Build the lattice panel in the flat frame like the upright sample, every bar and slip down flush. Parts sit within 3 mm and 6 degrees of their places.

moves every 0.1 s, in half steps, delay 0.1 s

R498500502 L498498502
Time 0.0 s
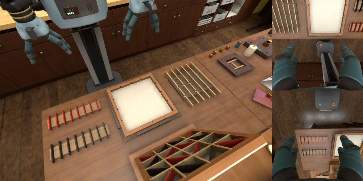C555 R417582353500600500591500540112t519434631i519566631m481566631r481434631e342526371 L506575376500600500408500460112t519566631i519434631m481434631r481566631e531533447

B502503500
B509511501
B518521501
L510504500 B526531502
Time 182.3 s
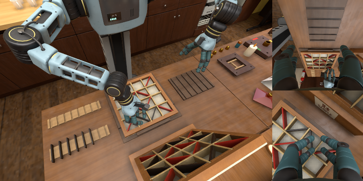C555 R500637306534592481453499412015t519485631i519515631m481516631r481485631e412563341 L569612371473595488541500409112t519566631i519434631m481434631r481566631e599557454

R373498455500546500500e421488525
R374500457500546502500
R374500457500546502500
R376500457500546502500
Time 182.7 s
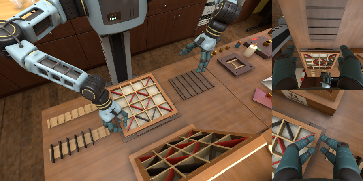C555 R479637298529592473431500428015t519484631i519515631m481516631r481485631e397562345 L569612371473595488541500409112t519566631i519434631m481434631r481566631e599556454

R376502457500546500500m500499500
R382508458500544500500
R406522468500534500500
R436530478500524502500
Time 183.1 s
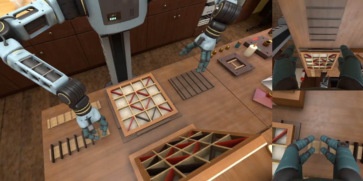C555 R457638291520592467414500449015t519484631i519515631m481516631r481485631e386562351 L569612371473595488541500409112t519566631i519434631m481434631r481566631e599556454

R468526491
hold
hold
R500498502498500500500
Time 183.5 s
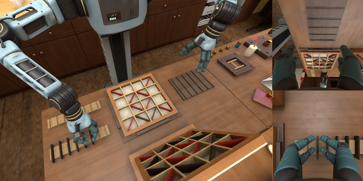C555 R449642288516592465409500458015t519484631i519515631m481515631r481485631e384564352 L569612371473595488542500409112t519566631i519434631m481434631r481566631e599556453

hold
hold
hold
hold
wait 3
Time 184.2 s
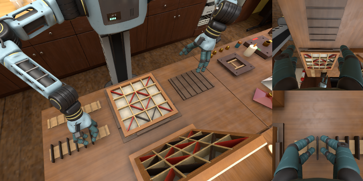C555 R449642288516592464409500458015t519484631i519515631m481515631r481485631e384564352 L569612371473595488541500409112t519566631i519434631m481434631r481566631e599556453

R500498502
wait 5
R500512502
R500526502
R500532502
R501526504
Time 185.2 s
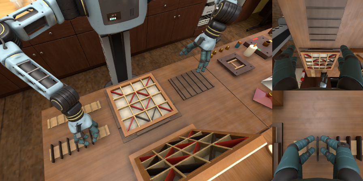C555 R449644288516592464409500458015t519484631i519515631m481515631r481485631e384565352 L569612371473595488541500409112t519566631i519434631m481434631r481566631e599556453

R498514502
R498504502
R498500502
hold
hold
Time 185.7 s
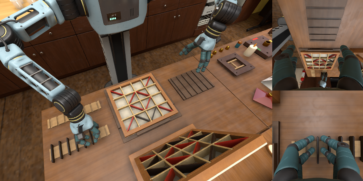C555 R449647288516592464409500458015t519484631i519515631m481515631r481485631e385566351 L569612371473595488541500409112t519566631i519434631m481434631r481566631e599556454

Rt500505500i500495500m500496500r500505500
hold
Rt500505500i500495500m500496500
Rt500505500i500495500m500496500r500505500
Rt500505500i500495500m500496500r500505500
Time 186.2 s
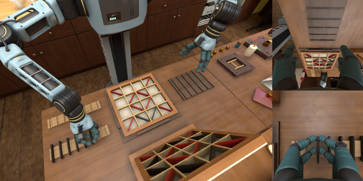C555 R449647288516592464409500458005t519490631i519511631m481511631r481489631e385566351 L569612371473595488541500409112t519566631i519434631m481434631r481566631e599556453

Rt500505500i500495500m500496500r500505500
R498490502t500503498i500496498m500496498r500505498
R498474502t500510494i500483491m500483491r500517491
R505454503500502500500t500513492i500479487m500478488r500522487e494482501
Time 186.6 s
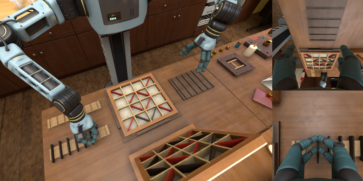C555 R449646288516592464409500458000t519494631i519507631m481510631r481491631e385566351 L569612371473595488541500409112t519566631i519434631m481434631r481566631e599556453

R516440510500504498500t500506497i500489494m500488494r500512494e498476502
R538442524500510498500t500499500i500499499m500497499r500503499
R565456542498518498500
R590474557498526500500
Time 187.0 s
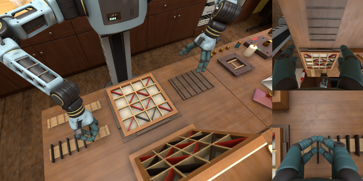C555 R453637290515592464408500462000t519493630i519506630m481510631r481492631e384562352 L569612371473595488541500409112t519566631i519434631m481434631r481566631e599556453

R603486565498530500500r500504498
R608494568498530500500
R608498568496530499500
R606500568496530499500e604500463
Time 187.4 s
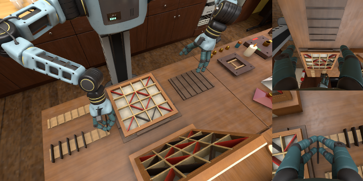C555 R470635300509591460402500478000t519493630i519507630m481510631r481491631e394561346 L569612371473595488541500409112t519566631i519434631m481434631r481566631e599556453

R606500568496532499500e610500468
R608498566498530498500t500502500i500497499e624498476
R608500568498530498500e623506484
R606500568498530498500
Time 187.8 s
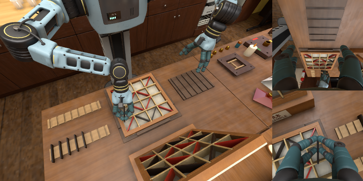C555 R486635310502590457400500494000t519493630i519507630m481510631r481491631e412561340 L569612371473595488541500409112t519566631i519434631m481434631r481566631e599556453

R606498568496530499500t500502499
R606498568496530501500
R606498566496530501500
R606500566498530500500
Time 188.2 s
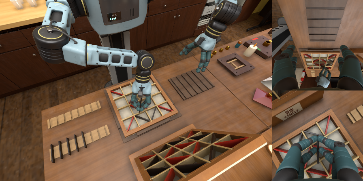C555 R505635321494590456401500512000t519494630i519507630m481510631r481491631e434563340 L569612371473595488541500409112t519566631i519434631m481434631r481566631e599556454

R606502566498530498500
R593506560498526498500
R570514548496520499500
R541518530498512498500
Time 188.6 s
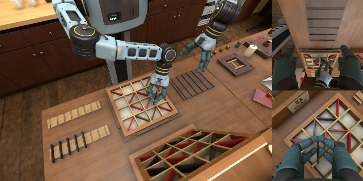C555 R525636333485589457405499531000t519494630i519507630m481510631r481491631e457567348 L569612371473595488541500409112t519566631i519434631m481434631r481566631e599556454

R518512513498506498500
hold
R498500500
hold
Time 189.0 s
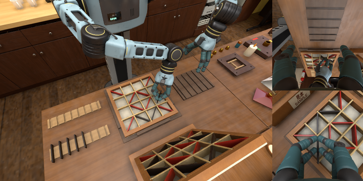C555 R529638336483589457406500535000t519494630i519507630m481510631r481491631e464570353 L569612371473595488541500409112t519566631i519434631m481434631r481566631e599556453

hold
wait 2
R496498499
hold
hold
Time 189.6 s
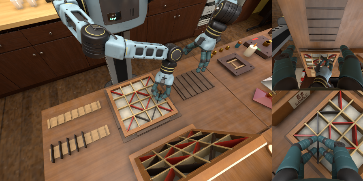C555 R528638336484588456406500535000t519494630i519507630m481510631r481491631e463570353 L569612371473595488542500409112t519566631i519434631m481434631r481566631e599556453

R496500501
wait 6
R498500500
R498506500
R498510500502500500500
R498512502
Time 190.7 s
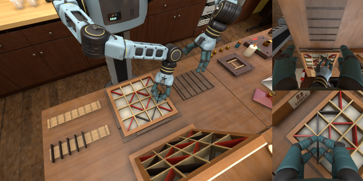C555 R528638336484588456406500535000t519494630i519507630m481510631r481491631e463570353 L569612371473595488541500409112t519566631i519434631m481434631r481566631e599556453

R498512502
R499510504
R499506506
R499506506502500498500
